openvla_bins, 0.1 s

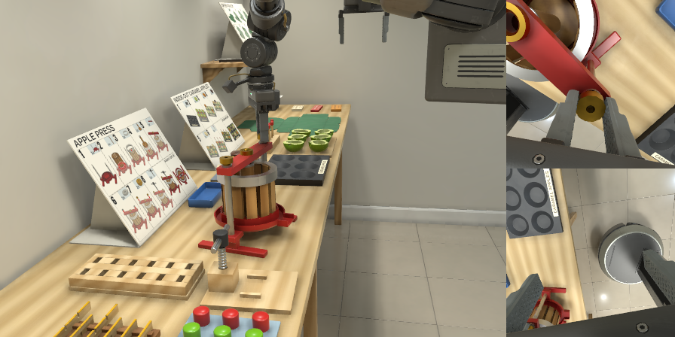R 320 -378 1421, 5 96 29, 99 -1 -13, 110. L 25 -85 1247, 5 96 29, -19 -28 94, 27. Base. Camera 511, -5 -96 -29

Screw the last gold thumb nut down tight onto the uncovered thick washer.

128 128 128 128 128 128 255 128 128 128 130 166 140 0 128 128 128
